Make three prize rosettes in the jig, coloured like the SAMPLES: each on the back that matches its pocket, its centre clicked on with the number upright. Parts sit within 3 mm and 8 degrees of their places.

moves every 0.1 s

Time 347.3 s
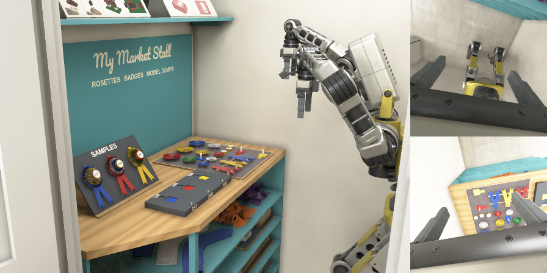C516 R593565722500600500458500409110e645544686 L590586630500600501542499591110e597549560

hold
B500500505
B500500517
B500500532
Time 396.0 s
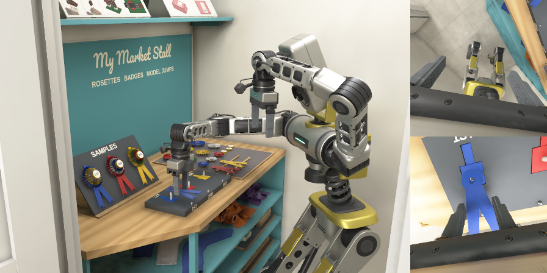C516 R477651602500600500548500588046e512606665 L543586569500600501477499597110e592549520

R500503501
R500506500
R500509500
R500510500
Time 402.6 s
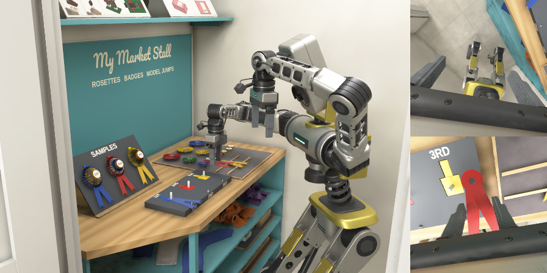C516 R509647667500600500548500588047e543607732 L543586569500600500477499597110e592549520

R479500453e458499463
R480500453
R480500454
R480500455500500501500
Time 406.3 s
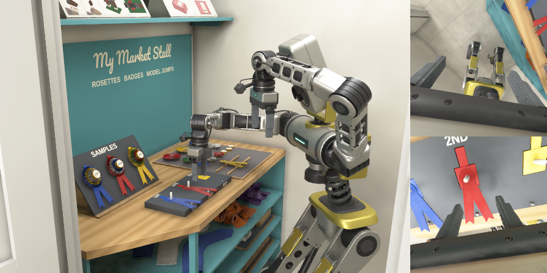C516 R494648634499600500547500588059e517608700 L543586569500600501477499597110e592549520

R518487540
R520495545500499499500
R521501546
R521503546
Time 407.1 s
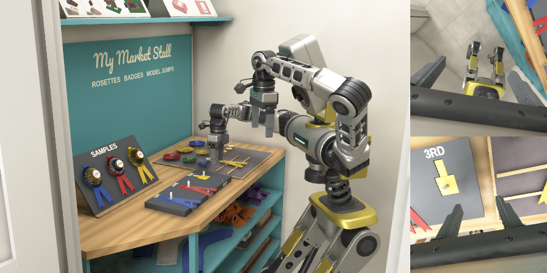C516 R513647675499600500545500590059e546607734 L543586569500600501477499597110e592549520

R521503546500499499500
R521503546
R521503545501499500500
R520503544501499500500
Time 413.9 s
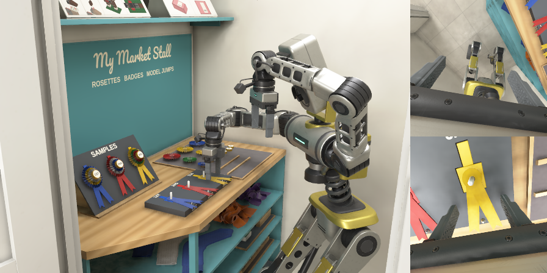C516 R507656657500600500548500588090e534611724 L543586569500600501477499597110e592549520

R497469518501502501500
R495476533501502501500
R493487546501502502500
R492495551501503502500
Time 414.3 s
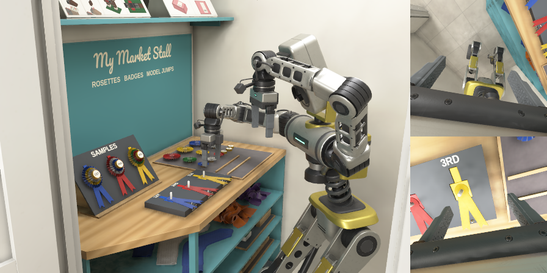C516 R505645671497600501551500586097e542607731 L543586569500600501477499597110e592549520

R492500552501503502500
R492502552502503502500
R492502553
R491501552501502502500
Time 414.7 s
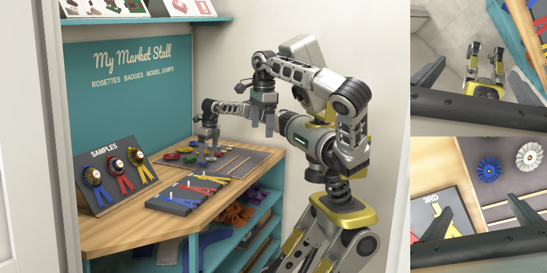C516 R502646695495600503554500584097e557606740 L543586569500600501477499597110e592549520

R492501552501503502500
R492501552502503502500
R492502552502503502500
R492502552502503502500
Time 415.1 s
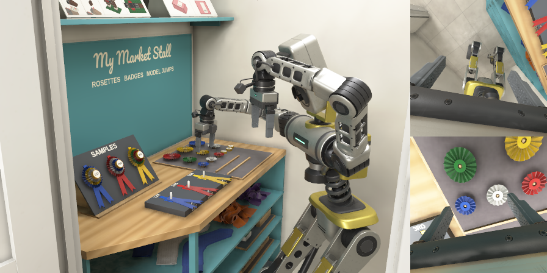C516 R498646718493600505558500582097e568605744 L543586569500600501477499597110e592549520

R491501552502503502500
R492501552502502502500
R492501553502502502500
R492501552501503502500
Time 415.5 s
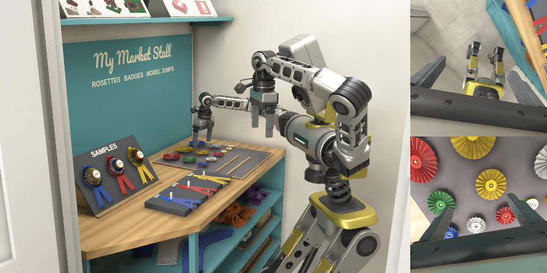C516 R495647742490599508561500579097e571604745 L543586569500600501477499597110e592549520

R491502552501503502500
R491502552502503502500
R491502551502503502500
R492501550502502502500
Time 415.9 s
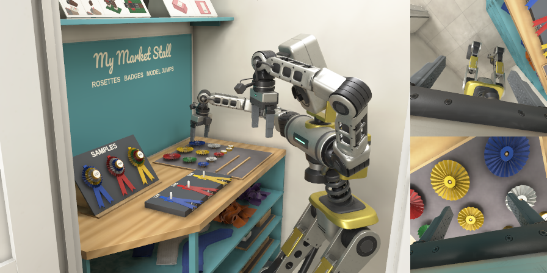C516 R492648765488599510565500576097e568604744 L543586569500600501477499597110e592549520

R492502548502502502500
R492503542502503502500
R493505534502503502500
R495508522502503502500e486500495
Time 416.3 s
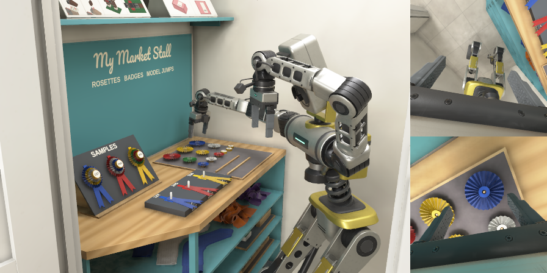C516 R489649784486598512567501574097e558606741 L543586569500600501477499597110e592549520

R497510511502502501500e495499499
R498506504502501501500e499500501
Re501501501
R499500500
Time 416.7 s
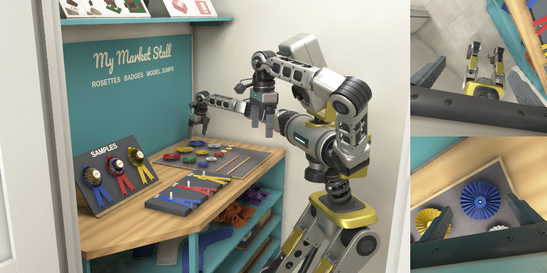C516 R488652787485598515569500572097e557606740 L543586569500600501477499597110e592549520

hold
hold
R500505500
R500510500
R501514501
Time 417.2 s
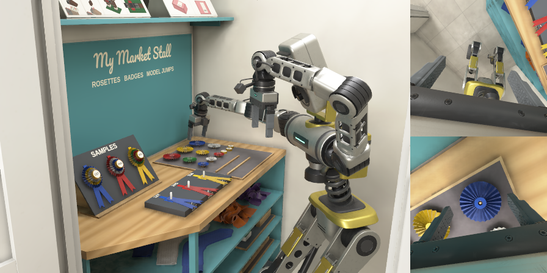C516 R488654787485598515569500572097e557607740 L543586569500600501477499597110e592549520

R501516501
R500514500
R499510500
R500505500
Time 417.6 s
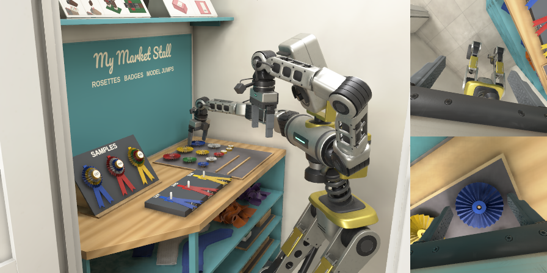C516 R488660787485598515569500572097e558608740 L543586569500600501477499597110e592549520

hold
hold
hold
R500500500500500500477
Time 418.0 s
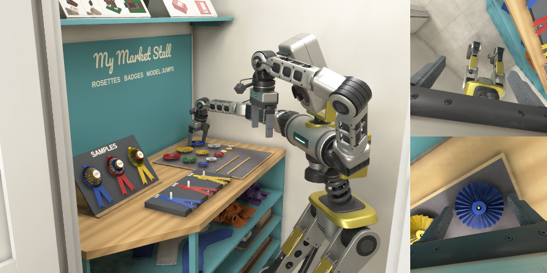C516 R489660787485598515569500572096e558608740 L543586569500600501477499597110e592549520

hold
hold
hold
hold
hold
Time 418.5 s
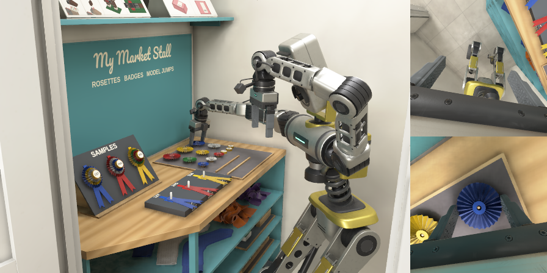C516 R489660787485598515569500572074e558608740 L543586569500600501477499597110e592549520

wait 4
R499499500
R499491500
R500482498500501500500
R500474489
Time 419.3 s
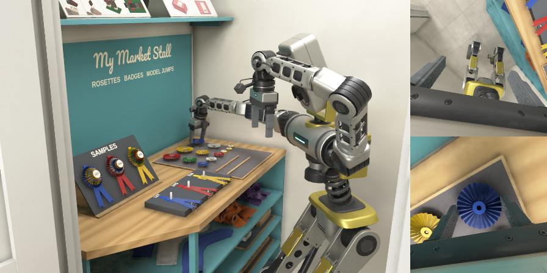C516 R488656787485598515569500572074e558607740 L543586569500600501477499597110e592549520

R498470478500502500500
R496478464
R495489453500502500500
R494496448499502499500
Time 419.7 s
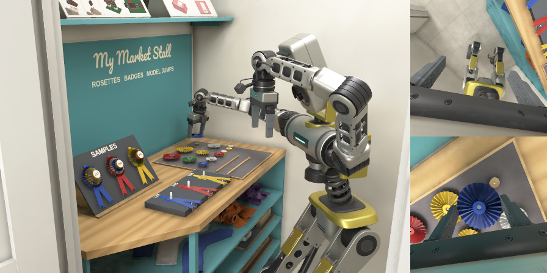C516 R487647772485598516571500570074e563605742 L543586569500600501477499597110e592549520

R494499447499502499500
R494500447500502500500
R495500447500502500500
R494501447499502500500
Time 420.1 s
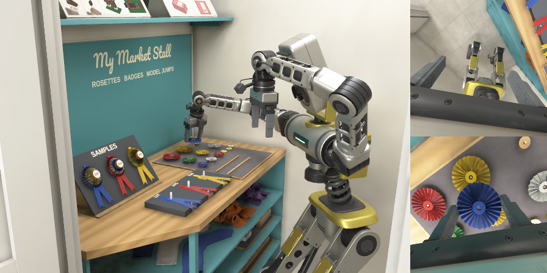C516 R484646749486598516573499568074e563605742 L543586569500600501477499597110e592549520

R494501447499502500500
R494500447499502500500
R494500447499502500500
R494500447499502500500
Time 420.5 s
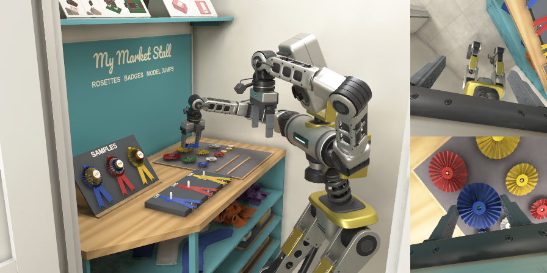C516 R481646725486598516576500566074e556607740 L543586569500600501477499597110e592549520

R494500447500502500500e474503487
R494500447500502499500
R494500447
R494500447500502500500
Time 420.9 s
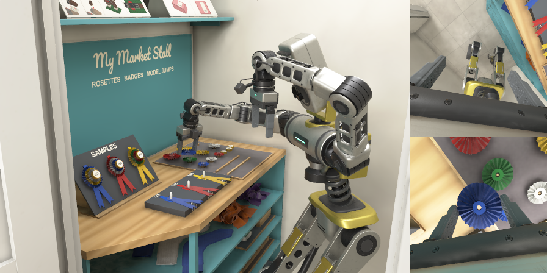C516 R478646701487598517577499563074e543609732 L543586569500600501477499597110e592549520

R494500448
R494500448499502500500
R494500448499502500500e472496471
R495500447500502500500e473487469
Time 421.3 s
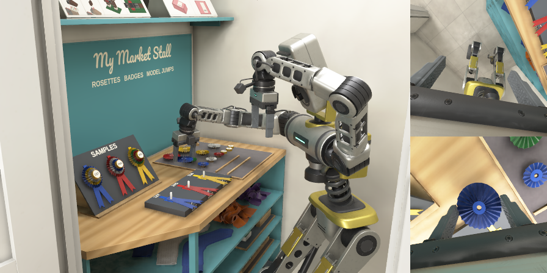C516 R476646678487598517579500561074e530610720 L543586569500600500477499597110e592549520

R495499447500502500500e474485466
R494500447499502500500e476486465
R494500448e479490461 Le500500499
R494500447500501500500e481490458
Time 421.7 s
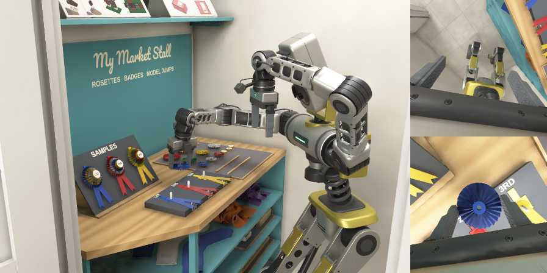C516 R473646654488598517581500559074e519604704 L543586569500600500477499597110e592548519

R494500447500502500500e484488456
R494499448
R494499448499502501500
R495500448499502501500
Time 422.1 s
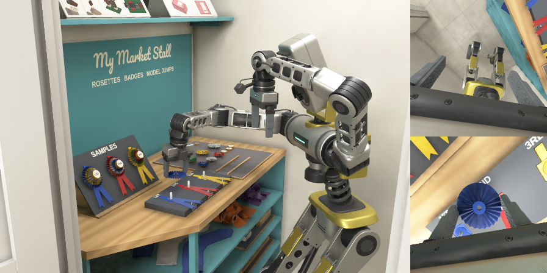C516 R470646631488598517583500556074e513601683 L543586569500600501477499597110e592549520

R495501450500502500500
R495502457500502500500
R496504465500502500500
R498508478
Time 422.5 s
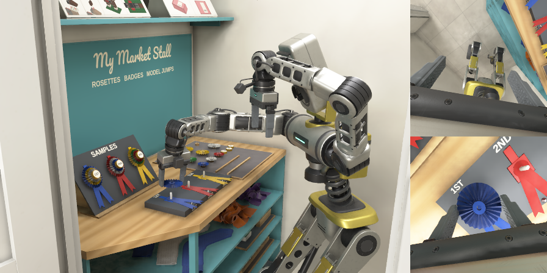C516 R468647611490598518585499553074e513601662 L543586569500600501477499597110e592549520

R499510488500501501500
R499506495499501501500
hold
R500500500
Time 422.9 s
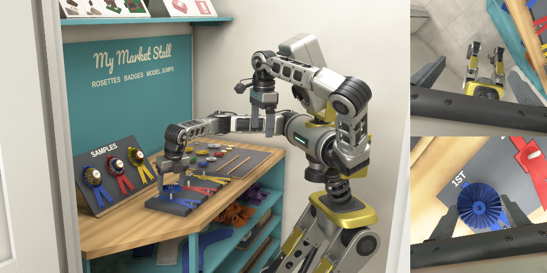C516 R468650608489598518585500552074e513602659 L543586569500600501477499597110e592549520

hold
R500501500
R500504500
R500508500
R500509501
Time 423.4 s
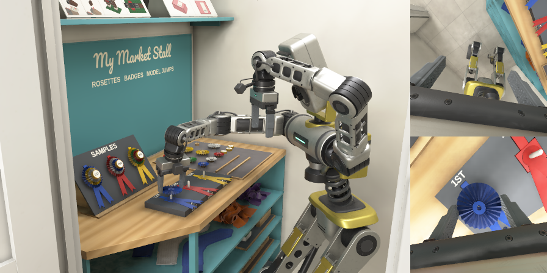C516 R468651608489598517585500552074e513603659 L543586569500600501477499597110e592549519

R499509501
R499510500
R500511500
R500511500
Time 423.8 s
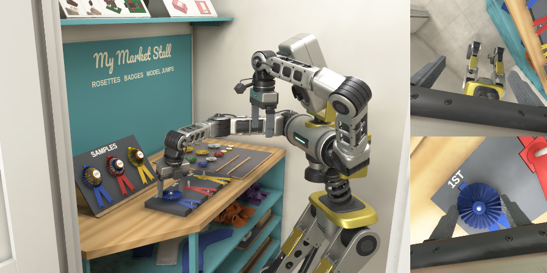C516 R467656608489598517585500552074e513605659 L543586569500600501477499597110e592549519

R500511500
R500507500
hold
hold
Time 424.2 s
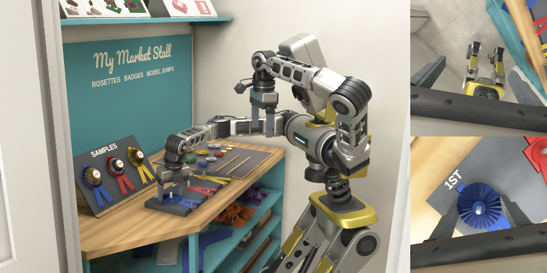C516 R467659608489598518585500552074e513606659 L543586569500600501477499597110e592549519

R500500500500500500516
hold
hold
hold
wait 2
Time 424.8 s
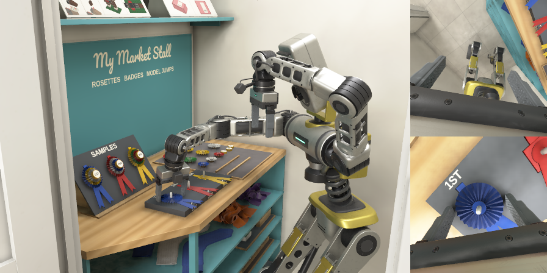C516 R467659608489598518585500552090e513607659 L543586569500600501477499597110e592549519

R500491500500500500506
R500481501
R502473508
R504471518499500499500
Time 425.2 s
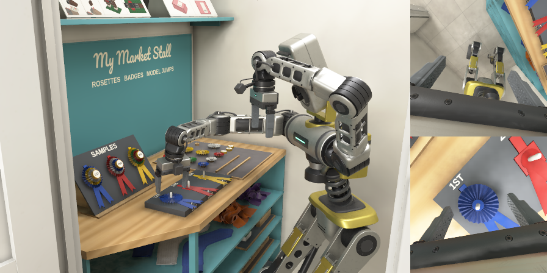C516 R468650611489598517585500552096e513603661 L543586569500600501477499597110e592549519

R505477533
R507488544498500498500
R508496550
R509500551498500498500
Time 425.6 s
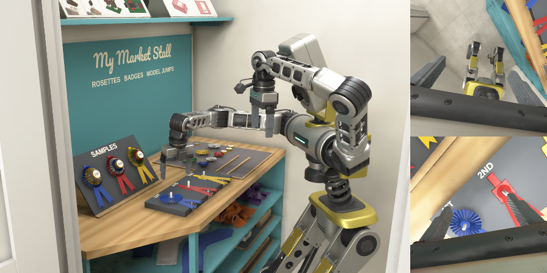C516 R471645630491599515585500552096e512601681 L543586569500600501477499597110e592549519

R509502550
R509502550499501499500
R509502550498501498500
R508502550498500498500
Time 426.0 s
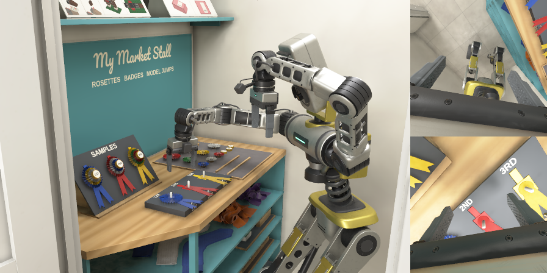C516 R476646653493599511586500552096e519603703 L543586569500600501477499597110e592549519

R505502551
R503501551499500499500
R499501550498500498500
R495502550498500498500
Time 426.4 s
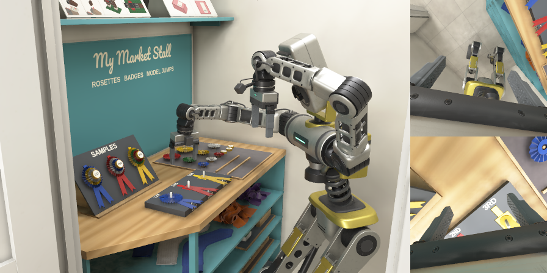C516 R476646675495599509585500552096e529604719 L543586569500600501477499597110e592549519

R490502550
R486502549499500499500
R484501548498500499500
R484501549498500499500
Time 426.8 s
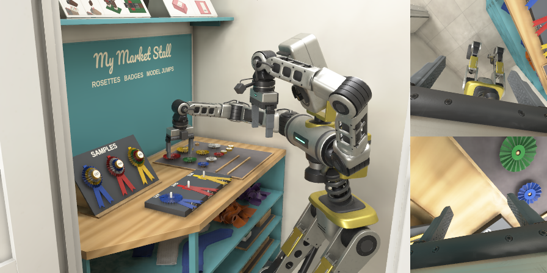C516 R470647697496600506585500552096e535605726 L543586569500600501477499597110e592549519

R485501549499500499500
R485502548499500499500
R484502547499500499500e498495498 Le501500500
R485502545499500499500
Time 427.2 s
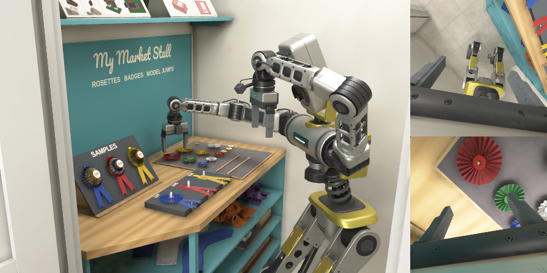C516 R464648719499600503586500552096e536604726 L543586569500600501477499597110e592549520

R487503538499500500500
R490506531499500500500
R493508520499500499500
R497509510499500499500
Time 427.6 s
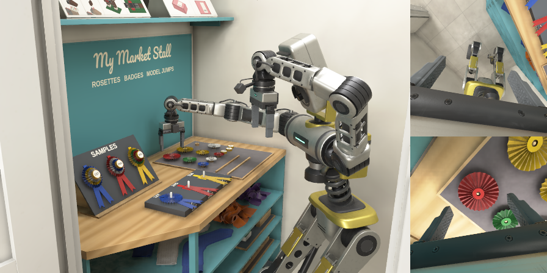C516 R460651731500600501585500552096e532604723 L543586569500600501477499597110e592549520

R499506503
hold
R499500500500500500500
hold
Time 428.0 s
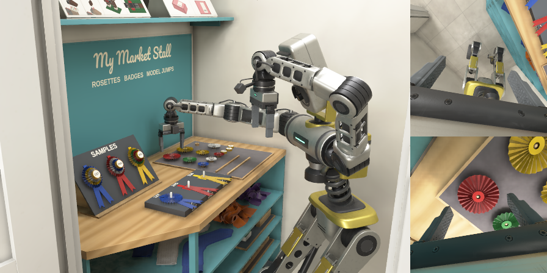C516 R460652731500600500585500552096e531604722 L543586569500600501477499597110e592549520

R500500499
hold
hold
R499505501
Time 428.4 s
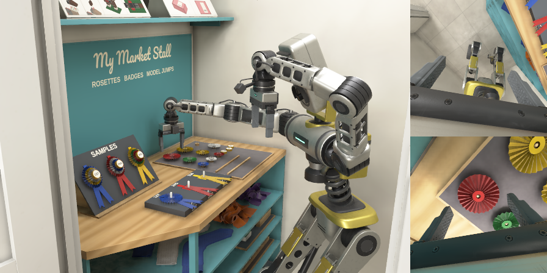C516 R460652731500600500585500552096e531604722 L543586569500600501477499597110e592549520

R499510502
R499515501
R500516501
R500513501
